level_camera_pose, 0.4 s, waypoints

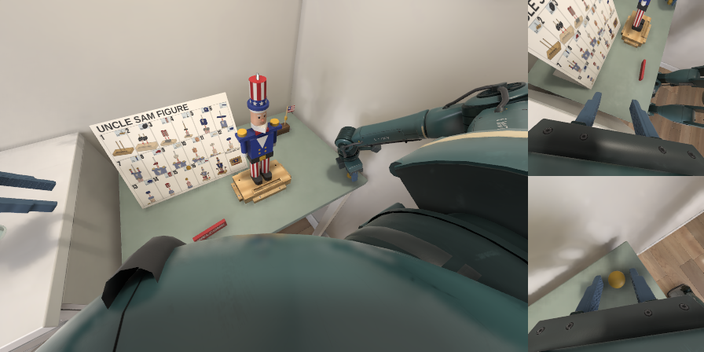R 359 559 457, 43 90 4, 12 -1 -99, 48. L -426 293 184, 44 82 35, 62 1 -79, 51. Base. Head -29 52. Camera 576, 0 78 62, 100 0 0
R590640364543590504512499401048 L393573296544582535562501421051 B500500500 E500500

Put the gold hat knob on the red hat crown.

R590640364543590504512499401000 L393573296544582535561501421051
